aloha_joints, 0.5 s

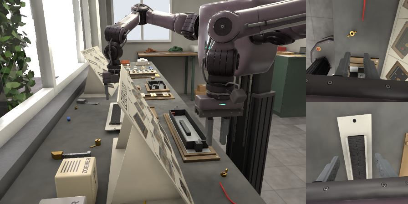R joints 117 57 -131 108 -69 9 70, 450 -306 890, 0 0 -100, -92 38 0, 72. L joints 118 67 -124 122 -77 5 30, 391 291 911, 0 0 -100, 92 -39 0, 27. Torso joints 701. Base. Camera 807 706 1191, -46 -84 -30, -88 48 -1
[2.063, 1.165, -2.168, 2.133, -1.350, 0.080, 0.520, 0.24, 2.049, 1.001, -2.279, 1.883, -1.211, 0.151, 1.214, 0.66, 0.701, 0.000, 0.000, 0.000]

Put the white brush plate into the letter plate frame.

[2.064, 1.166, -2.168, 2.136, -1.351, 0.080, 0.522, 0.24, 1.894, 0.743, -2.193, 1.777, -1.129, 0.145, 1.381, 0.66, 0.701, 0.000, 0.000, 0.000]
